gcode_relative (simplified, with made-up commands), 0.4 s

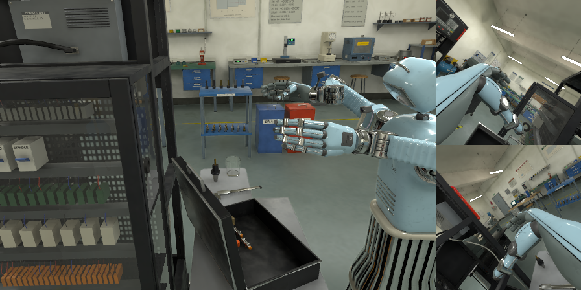R 499 -250 561, 90 37 -22, 40 -91 10, 108, tips 16 23 126, 25 155 127, 7 155 127, -11 156 122, -28 156 103. L 481 246 572, 84 -52 -11, -53 -78 -34, 108, tips 16 -23 126, 25 -155 127, 7 -155 127, -11 -156 122, -28 -156 103. Camera 593 987 817, 10 -93 -37, -100 -10 -2

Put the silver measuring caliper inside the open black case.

T1 G91 G1 X1.2 Y2.7 Z-36.8
T2 G91 G1 X10.1 Y0.2 Z-48.3 A0.0 B1.4 C0.0 S108.0
